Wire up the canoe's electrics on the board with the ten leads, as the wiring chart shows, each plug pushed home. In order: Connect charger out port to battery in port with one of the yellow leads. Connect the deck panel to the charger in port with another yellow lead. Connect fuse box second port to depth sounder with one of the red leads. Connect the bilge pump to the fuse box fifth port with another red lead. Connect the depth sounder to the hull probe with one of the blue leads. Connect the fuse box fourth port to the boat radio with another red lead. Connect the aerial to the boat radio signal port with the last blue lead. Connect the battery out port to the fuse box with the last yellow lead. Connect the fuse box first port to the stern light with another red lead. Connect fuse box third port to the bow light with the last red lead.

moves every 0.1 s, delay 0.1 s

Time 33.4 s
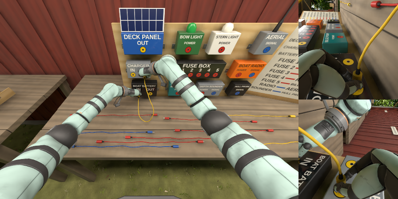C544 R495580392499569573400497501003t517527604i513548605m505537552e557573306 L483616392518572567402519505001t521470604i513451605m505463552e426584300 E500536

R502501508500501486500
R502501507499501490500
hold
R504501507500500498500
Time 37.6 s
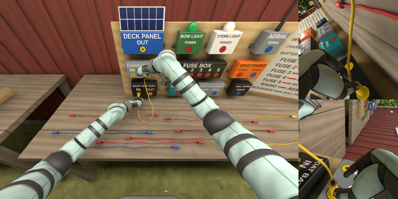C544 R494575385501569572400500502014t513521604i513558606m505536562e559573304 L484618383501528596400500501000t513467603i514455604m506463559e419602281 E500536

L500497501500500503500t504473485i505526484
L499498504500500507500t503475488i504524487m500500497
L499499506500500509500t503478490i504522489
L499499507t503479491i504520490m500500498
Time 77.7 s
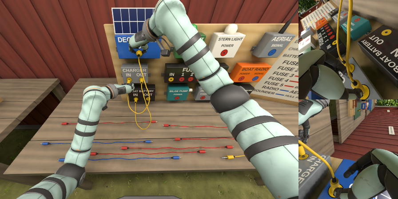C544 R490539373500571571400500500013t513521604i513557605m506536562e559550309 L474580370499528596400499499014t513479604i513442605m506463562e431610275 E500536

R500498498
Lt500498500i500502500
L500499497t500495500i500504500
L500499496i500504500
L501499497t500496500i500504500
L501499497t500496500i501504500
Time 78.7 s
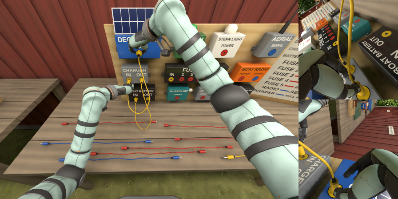C544 R490539373500571571400500500013t513521604i513557605m506536562e559550309 L474581369499528596400499499001t513471604i513450605m506463562e431610274 E500536

Lt500499500i500502500m500500501
Lt501491497i501509497m500500499
Lt502480491i503520490m500500497
L500498500t504471485i506527484m500500497
L500498502500500502500t503475487i505524486m500500497
L500498503500500504500t502477489i504523488m500500497
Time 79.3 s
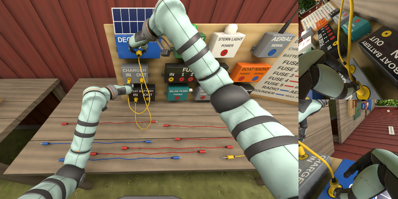C544 R490539373500571571400500500013t513521604i513557605m506536562e559550309 L474581369499528596400499499000t514467604i515454605m506463559e431610275 E500536

L500498506500500507500t502478490i504521489
L499499509500500508500t502480491i504520490m500500497
L498500510t502482493i504518492
L498501511500500499500t502484494i503516493m500500498
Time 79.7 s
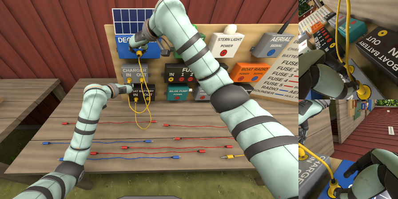C544 R490539373500571571400500500013t513521604i513557605m506536562e559550310 L474580371497527596400491499000t513467603i514454605m506463556e430608278 E500536

L498501512500500492500t502485494i503515493m500500498
L498502511500499486500t501485494i502514494
L498501508500499486500t501486495i503513495m500499498
L498500504500499489500i503514494e493501497
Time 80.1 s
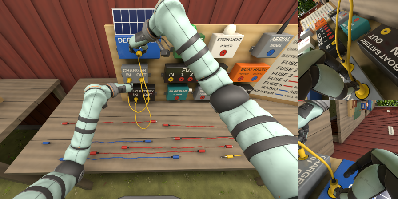C544 R490539374500571571400500500013t513521604i513557605m506536562e558551310 L473580372500528596400501500000t514467604i514454605m506463554e430609277 E500536

Lt501485494
L499501504500500498500t501486495
Lt501487495i498513494
hold
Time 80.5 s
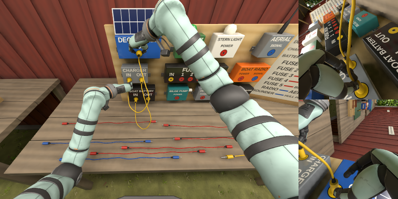C544 R490539373500571571400500500013t513521604i513557605m506536562e559550310 L473580372502528596401511499000t513466603i519454605m506462553e428610276 E500536

hold
Lt503490496i500512495
Lt502493498i499508497
Lt502497499i498505498m500501502
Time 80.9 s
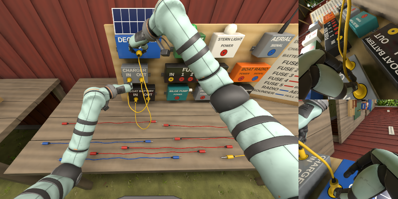C544 R490539373500571571400500500013t513521604i513557605m506536562e558550310 L473581372503528596401511500000t511466603i516454605m506462553e428610275 E500536

L500497504501499501500m500501503
L500497504501499504500
L499496505501500509500t502495499m500500502
L499497506500500514500m500500502
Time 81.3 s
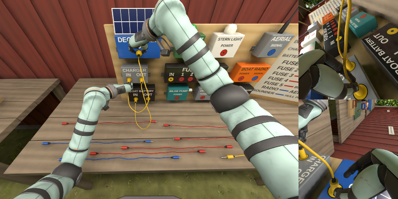C544 R490539373500571571400500500013t513521604i513557605m506536562e558550310 L473581372502528596400509499000t512468604i514454605m506463555e428609276 E500536

L498497507500499514500
L498498508500499509500
L498498508500499501500m500500501
L498499506500499491500t499493498i501507498
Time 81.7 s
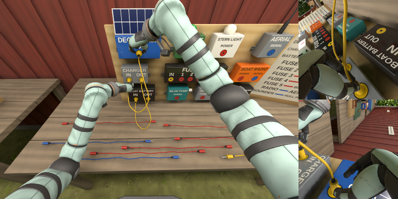C544 R490539373500571571400500500013t513521604i513557605m506536562e558550310 L473581373497528596400491500000t514468604i514453605m506463557e426606280 E500536

L498499507501499485500t499492497i501508497
L498499507501499487500t500491497i502509497m500500499
L498499507500499491500t500490496i501510496m500500498e506503498
L498499507500499495500t500489496i501511496e505501500
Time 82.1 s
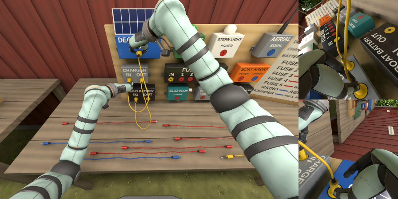C544 R490539373500571571400500500013t513521604i513557605m506536562e558550310 L474581374502528596400507500000t514468604i514453605m506463557e427608278 E500536

Lt501488496i502512496m500500498e503499502
Lt501487495i502513495
Lt501486495i502514494
Lt500485494i502515493m500499499
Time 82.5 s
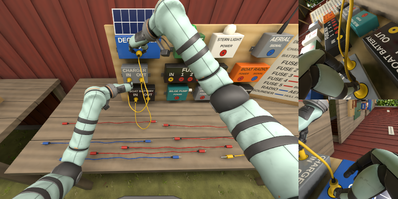C544 R490539374500571571400500500013t513521604i513557605m506536562e558550310 L473581374503528596401511500000t514468604i514453605m506463555e428609277 E500536

Lt501486495i503514494m500499498
Lt501487495i503513495m500500499
L498499506t500494497i501506497m500500502
L499500505t498505500i498496500m499501506
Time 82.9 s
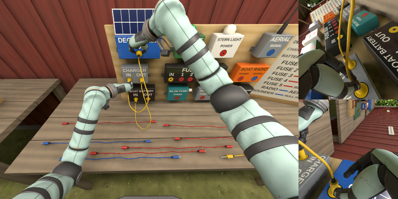C544 R490539374500571571400500500013t513521604i513557605m506536562e558551310 L473580374503528596401511499000t515467604i516453605m506462554e428609277 E500536

L500500503t498511500i497490500m499501507
L500499501t498512501i497488501m500501506
L500498499t498510501i497487501
L501497496501500501500t499504500i498494500m500500502
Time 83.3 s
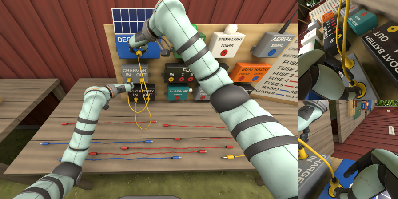C544 R490539373500571570400500500013t513521604i513557605m506536562e559550309 L473581373502528596401511499011t513478604i513444605m505464561e428609275 E500536

L502496494501500504500i500499500
L502496495500500507500t500499500i500502500
L501497498500500508500
L500498500500500507500i500502500
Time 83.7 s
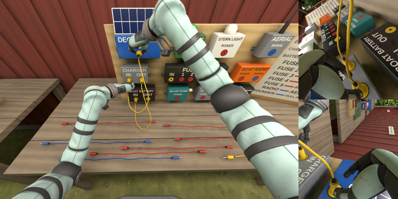C544 R490539373501571571400500500013t513521604i513557605m506536562e559550309 L474580372500527596400504499015t512480604i512441605m505464562e427609276 E500536

hold
hold
hold
hold
R502496493500501501500 L500496493499499500500
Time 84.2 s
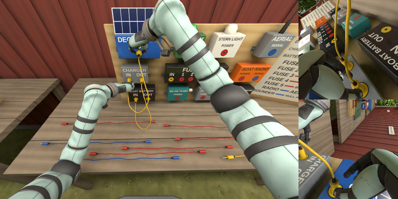C544 R490539373500571571400500500013t513521604i513557605m506536562e559550309 L474580372499527596400500499014t512479604i512442605m505464562e427608277 E500536

R503494487500502501500 L499494486498498500500
R505490477500504500500 L498490477498497499500e503506493
R507486469500505499500 L496486469497496499500e504507491
R511487464500506500500 L495484464496494499500
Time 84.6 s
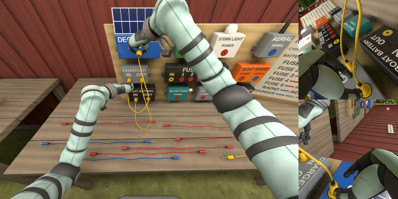C544 R491537367502571571400500504013t513521604i513557605m506536562e561550309 L473578366496530595400500496014t512479604i512442605m505464562e427609275 E500536

R515491463500507500500e516499499 L494486464496493498500
R522500469499507500500 L493492470496492498500
R529509477499508500500 L491498478495492498500
R535518484499508500500 L491503485495492498500
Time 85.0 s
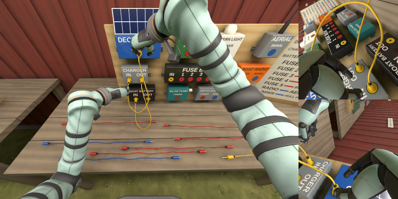C544 R498534353509570571401499514013t513521604i513557605m506536562e569550309 L469574352488535593401502486014t512479604i512442605m505464562e428612271 E500536

R539524489499508500500 L491507489495492498500
R541526491499509499500e534523487 L491509491495492498500e498504493
R542527491499509499500 L490509491495492498500e491501495
R541527490499508499500 L490509491495492498500e494502494
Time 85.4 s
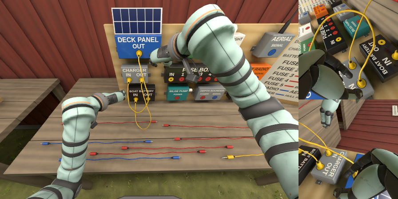C544 R514544347518571569403499526013t513521604i513557605m506536562e584558304 L465577347478543588403504474014t512479604i512442605m505464562e428614267 E500536

R540527490500508500500 L490508491495492498500
R541527491500509500500 L490509491495492498500
R542527491499509499500 L490509492495493498500
R541527491499508499500e528523470 L490509492495493498500
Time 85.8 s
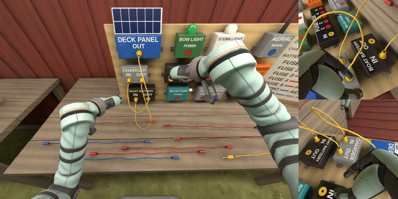C544 R532557343526570566407499538013t513521604i513557605m506536562e599567294 L460582343470550581407504462014t512479604i512442605m505464562e428616264 E500536

R540527491500508500500 L489509492495492498500e497502494
R539527491500509500500 L489509492495492498500e490500495
R539527491499508499500 L490509491495492498500e494501494
R539527491499508499500 L489509491495492498500e501503493
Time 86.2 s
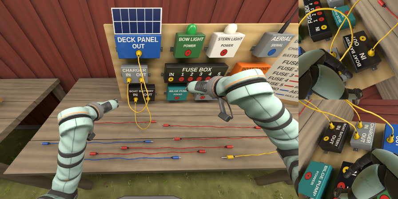C544 R550569340534571562413499549013t513521604i513557605m506536562e611578279 L455587340463557573412504452014t512479604i512442605m505464562e426617261 E500536

R540526491500508500500 L489509492495493498500e505504493
R540526491500508500500 L490509492495493498500e504504493
R540527491500509499500 L490509492495492498500e499502494
R539527491500509499500 L489509492495492498500e497502494
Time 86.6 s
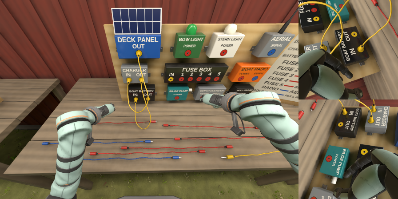C544 R568582336540571557419499558013t513521604i513557605m506536562e619586260 L450592336457563564418503442014t512479604i512442605m505464562e427619258 E500536

R538526491500508499500 L488509492495493498500e495501494
R535523492500507499500 L490508492496493499500e496502495
R529519493500506500500 L492507493497494499500e500502495
R520514495500505500500 L494505496497496499500
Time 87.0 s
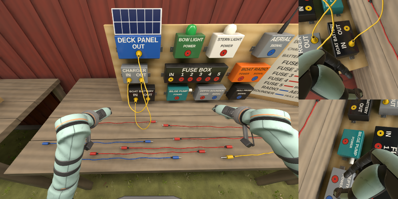C544 R585594332547571552426500567013t513521604i513557605m506536562e621591242 L446596333452569554425500433014t512479604i512442605m505464562e425619255 E500536

R513508497500503499500 L495502497498498499500
R506503498
L499499499500499500500
R499498499500501500500
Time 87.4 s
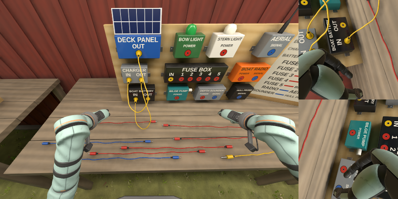C544 R592598331550571550429500571013t513521604i513557605m506536562e621593235 L444598332451571550428499430014t512479604i512442605m505464562e426620254 E500536

hold
hold
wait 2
R498498499 L499499499
R497498500 L498499499
